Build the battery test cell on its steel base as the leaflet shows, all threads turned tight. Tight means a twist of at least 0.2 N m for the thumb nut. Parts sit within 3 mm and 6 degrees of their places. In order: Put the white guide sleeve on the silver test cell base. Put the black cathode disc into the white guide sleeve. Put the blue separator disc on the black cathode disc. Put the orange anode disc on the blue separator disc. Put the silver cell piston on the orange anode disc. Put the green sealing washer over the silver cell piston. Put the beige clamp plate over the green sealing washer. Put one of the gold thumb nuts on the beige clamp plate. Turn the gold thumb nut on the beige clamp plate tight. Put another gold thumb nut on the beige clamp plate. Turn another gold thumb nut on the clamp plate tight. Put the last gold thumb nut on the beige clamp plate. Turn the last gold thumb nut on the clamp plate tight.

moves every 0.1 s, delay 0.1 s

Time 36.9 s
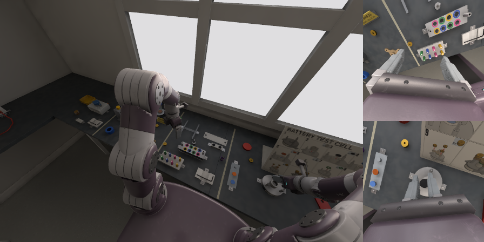C549 R626678308499589545600500503023e599564265 L487645363500600500553500415094e475542312

R500510499
R499506499
hold
hold
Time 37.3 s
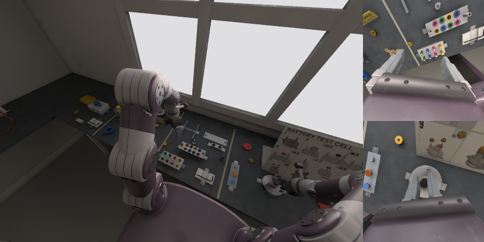C549 R627683307500589545600499500023e601568266 L487645362500600500553500415094e475542312

hold
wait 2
R499503499
R499506499
R499507499
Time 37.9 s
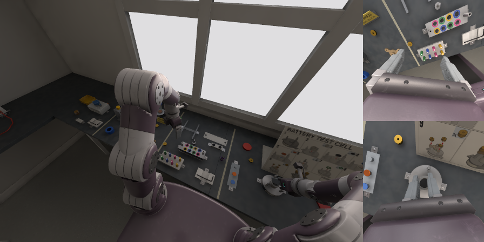C549 R627684307500590544600499500023e601568266 L487645363500600500553500415094e475542312

R499505499
R499502499
hold
hold
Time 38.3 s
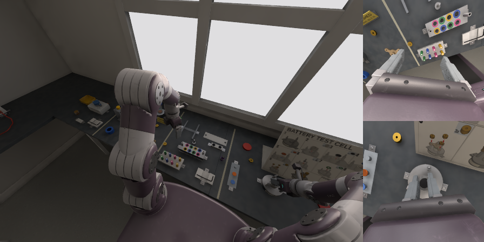C549 R627686307500590545600499500023e602570266 L487645363500600500553500415094e475542312

hold
hold
R500500500499500500507
hold
R499500499500500500500
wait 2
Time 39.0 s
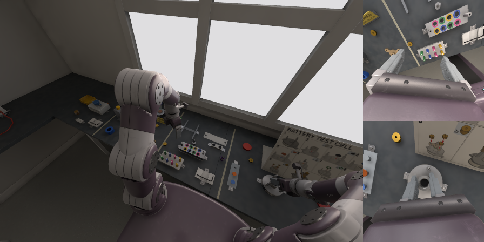C549 R627686307501590544600499500030e602570267 L487645363500600500553500415094e475542312

hold
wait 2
R499493500
R499485499
R500473499501503500500
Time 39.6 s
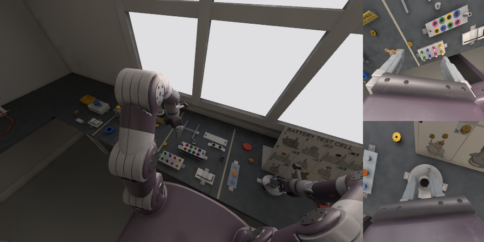C549 R627685307500590544600499500030e602569266 L487645363500600500553500415094e475542312

R502465497501507500500
R510460493501511500500
R518459487501514500500
R527466480502515500500
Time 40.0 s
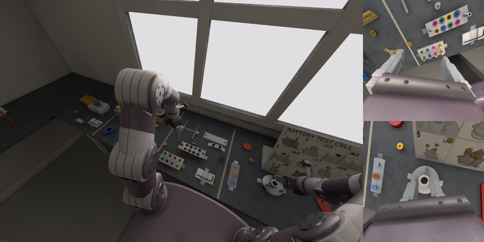C549 R629671306505589545600499491030e597559263 L487645362500600500553500415094e475542312

R534474475502514500500
R538482472501513500500
R539488470501512500500
R536495472501512499500
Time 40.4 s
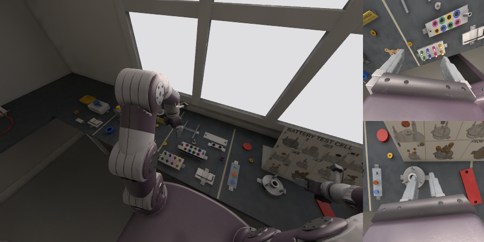C549 R642660296514588545596500471030e596552255 L487645363500600500553500415094e475542312

R531501476501512499500
R522506484501511499500
R511510491501510499500
R504507496
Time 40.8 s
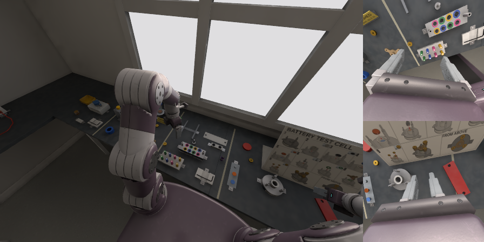C549 R655660287522587544590500456030e601554251 L487645363500600500553500415094e475542313

R500502498500502499500
hold
hold
hold
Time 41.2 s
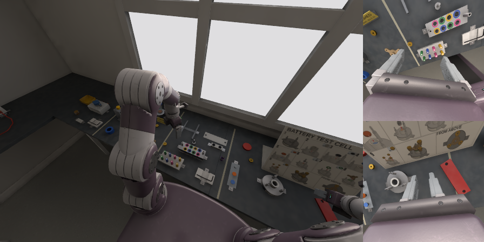C549 R656662286525587543587500451030e602556250 L487645363500600500553500415094e475542312

hold
R499498500
R499498501
hold
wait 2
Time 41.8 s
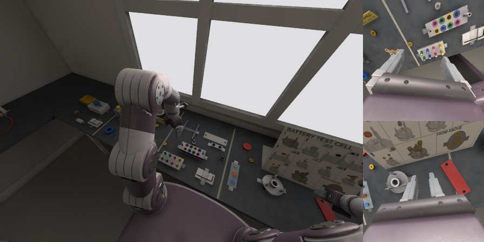C549 R656662286525587543587500451030e602556251 L487645363500600500553500415094e475542312

B500503501
B500511500
B500523500
B500535499
B500546500
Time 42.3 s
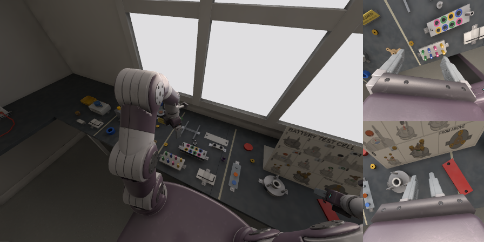C548 R655662287524587544587500451030e599555252 L486645363499600500553501415094e472542313

B501555499
B501561499
B500565499
B500567499
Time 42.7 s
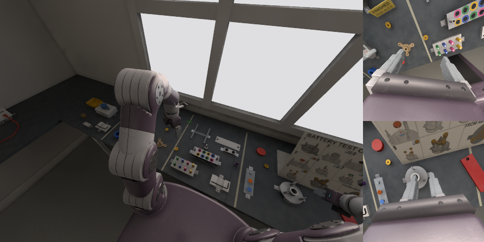C549 R656662286525587543587499451030e601555251 L486645363500600500553500415094e474542313

B500566499
B501563499
B500558500
B500550500
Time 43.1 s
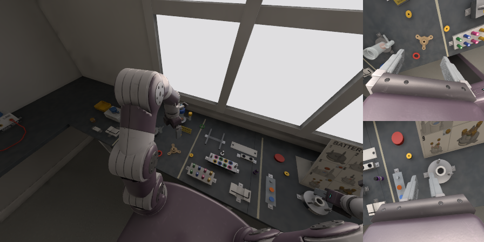C549 R657662286525587543587499451030e602556251 L487645363500600500553500415094e475542312

B500542499
B501531499
B500519500
hold
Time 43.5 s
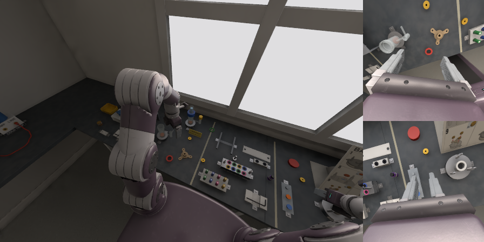C549 R657661286525587543587499451030e603556250 L487645362500600500553500415094e476542312

hold
hold
hold
hold
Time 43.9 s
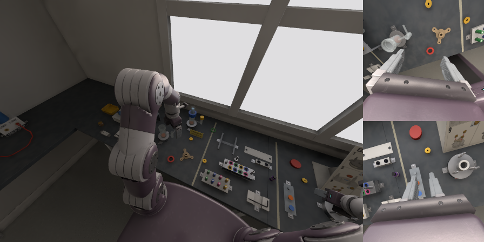C549 R656662286525587543587500451030e601556251 L487645363500600500553500415094e474542313

hold
hold
hold
hold
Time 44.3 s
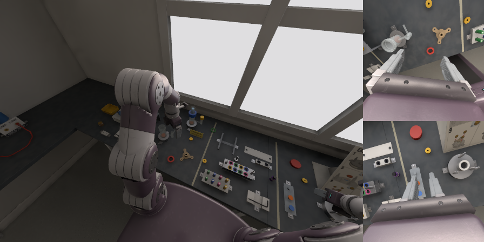C549 R656662286525587543587499451030e602556251 L487645363500600500553500415094e475542312

R494502497
R486505494
R478510491
R473516489500500500518
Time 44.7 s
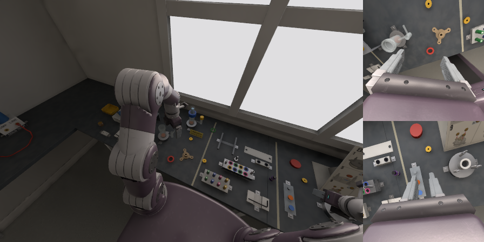C549 R654663285525587543587500451030e600556250 L487645363500600500553500415094e475542312

R471524488
R473531488501500500500
R480533491
R487531494
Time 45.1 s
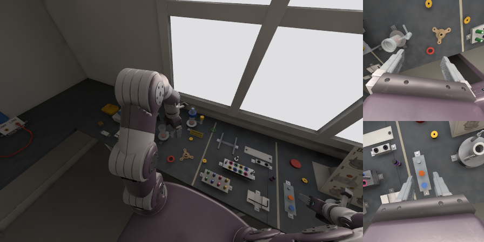C549 R643673281525586544587500451048e598561248 L487645363500600500553500415094e475542312

R493525497
R497518498
R499512499
R499508499
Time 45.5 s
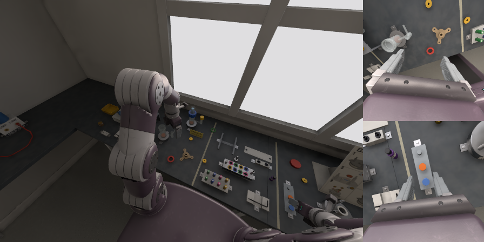C549 R640684279524586544587500451048e600570248 L487645363500600500553500415094e475542312

R499504500
hold
hold
R499499499
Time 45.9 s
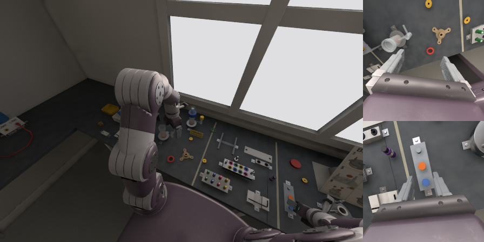C549 R640687279524587544587500451048e601572248 L487645363500600500553500415094e475542312

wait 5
R500499499
hold
hold
R499499499
hold
R499501499500500500488
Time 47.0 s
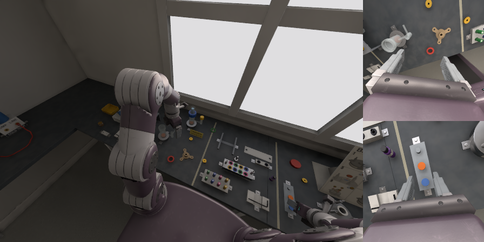C549 R640687279524586544587500451048e601572248 L487645363500600500553500415094e475542312

R500507499
R500514499500501500500
R500515499
R499513499
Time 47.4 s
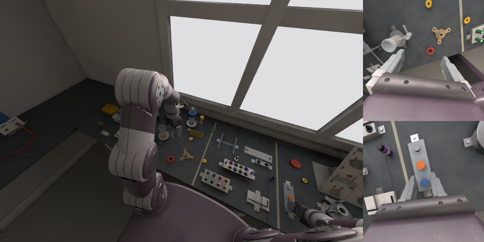C549 R640691279524587544587501450036e602575248 L487645363500600500553500415094e475542312

R499507499
hold
hold
hold
hold
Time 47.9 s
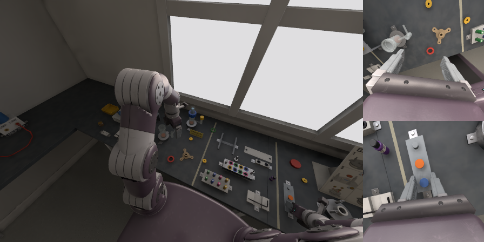C549 R640694279525587544587500450036e603578248 L487645363500600500553500415094e475542312

R500499500
R500498501
hold
hold
R499499499500500500485
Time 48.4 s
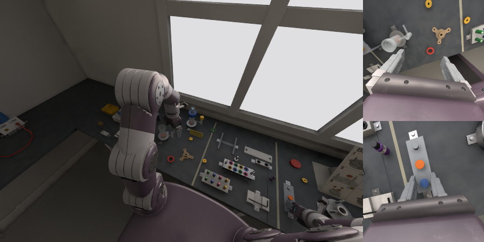C549 R640694279525587544587500450036e603578249 L487645363500600500553500415094e475542312

hold
hold
hold
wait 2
R499492500
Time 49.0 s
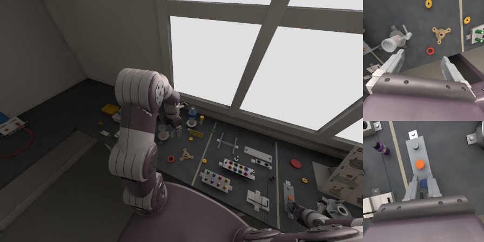C549 R640694279525587544587500450023e603578249 L487645363500600500553500415094e475542312

R500484499
R504473499500502500500
R511465498500504500500
R524465498500505500500
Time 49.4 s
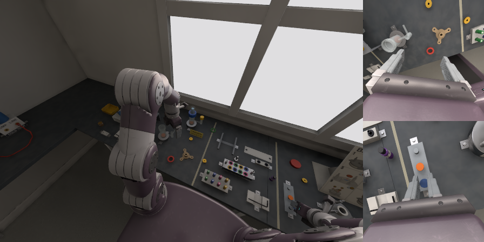C549 R641686279526587543586500449023e601573248 L487645363500600500553500415094e475542312

R537471497500505500500
R546480496500504500500
R551487495500504500500
R552493495500504500500
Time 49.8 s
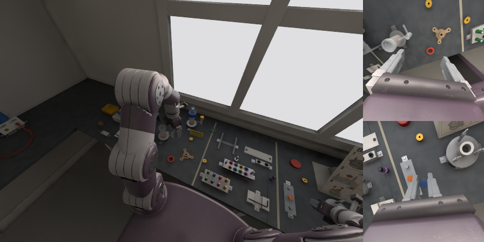C549 R658675278528587541582500443023e605565248 L487645363500600500553500415094e475542312

R552495495500504499500
R552498495500504499500
R551500495500504499500
R548504495500504499500
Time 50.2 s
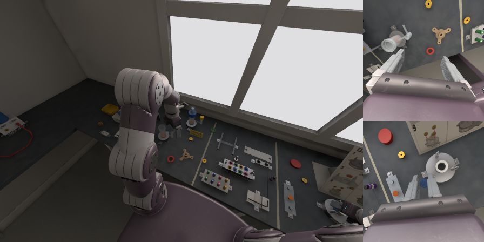C549 R680674276530587540579500439023e616569247 L487645363500600500553500415094e475542312

R541508496500504499500
R527512497500504499500
R513513499500503499500
R503512500
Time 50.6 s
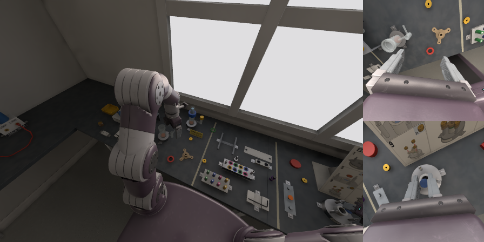C549 R694679275532587538576500435023e624580246 L486645363500600500553500415094e474542312

R499509500
R499505500501501499500
hold
hold
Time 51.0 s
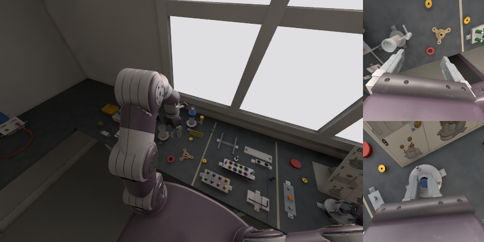C549 R695683275533586538575500434023e626584247 L486645363500600500553500415094e475542312

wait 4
R498498500
hold
hold
hold
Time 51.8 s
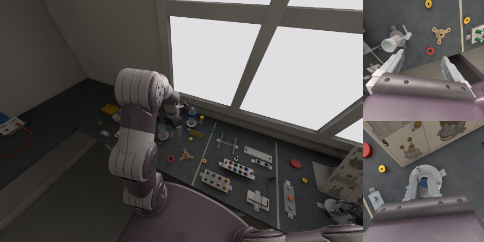C549 R695682275534586538575500433023e626584247 L487645363500600500553500415094e475542312

R499502501
R500505502500499499500
R500505501
R499504500
R498502500
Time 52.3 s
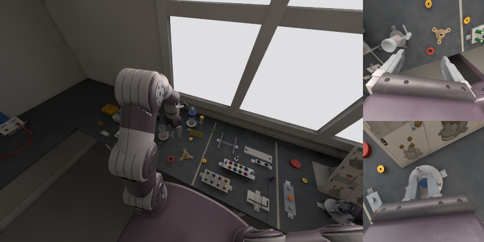C549 R695684276534586538575499434023e626585247 L487645363500600500553500415094e474542312

hold
hold
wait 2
R499499499500500500507
hold
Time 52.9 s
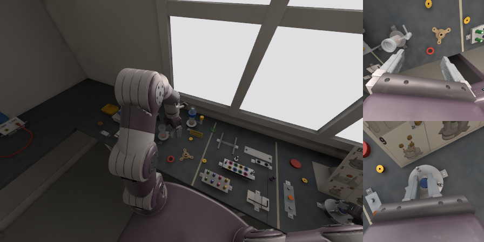C549 R695685276534586538575499434023e626586247 L487645363500600500553500415094e474542312

hold
hold
hold
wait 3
R499490500
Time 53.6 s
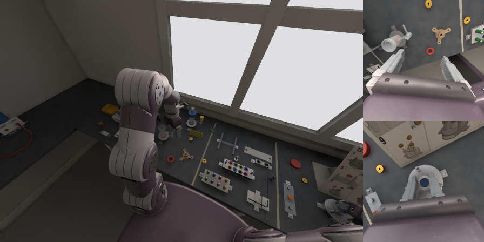C549 R695685276534586538575499434030e626586247 L487645363500600500553500415094e475542312

R497481500
R487473503500497500500
R475470507500493500518
R460476512500492500500
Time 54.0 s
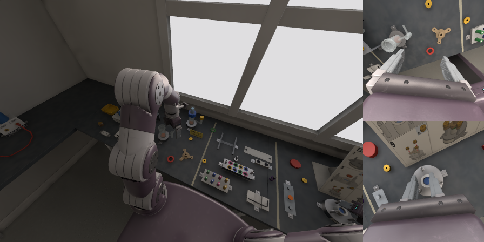C549 R692677277533586539577499436030e624580247 L486645363500600500553500415094e474542312

R449487516500492501500
R444494517500493501500
R443498517500493501500
R443502517500493500500
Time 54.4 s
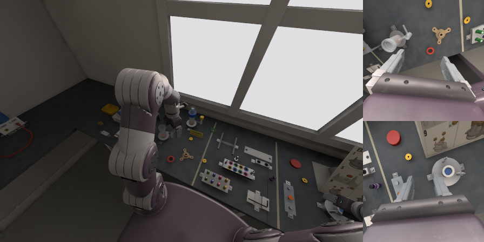C549 R672672283529586542583499445048e615568250 L487645363500600500553500415094e475542312

R444507516500493500500
R449514514500492501500
R456521513500491501500
R471524508500492501500
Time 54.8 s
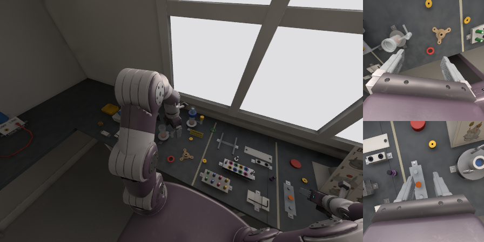C549 R651676289524587544589499454048e605565253 L487645363500600500553500415094e475542312

R486522503500494501500
R495518500
R498513499
R499506499
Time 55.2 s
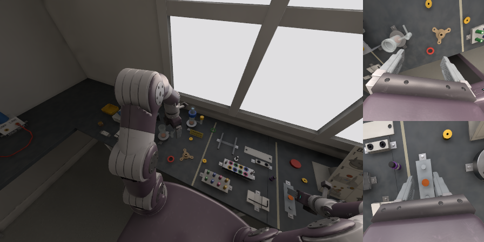C549 R645686291520587545592500460048e605571255 L487645363500600500553500415094e475542312

hold
hold
hold
hold
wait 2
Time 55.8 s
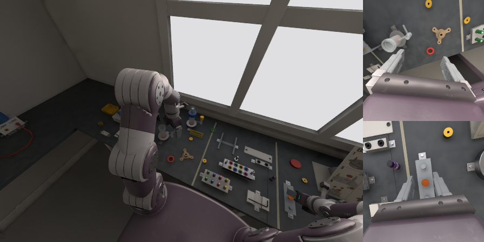C549 R645687291520587545592500460048e606573255 L487645363500600500553500415094e475542312

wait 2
R500503499500500500488
R500508498
R499512498
R499513498
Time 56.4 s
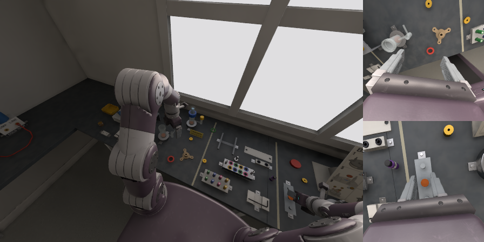C549 R645689291520587545592500460036e607574255 L487645363500600500553500415094e475542312

R499511499
R499507499
R499503499
hold
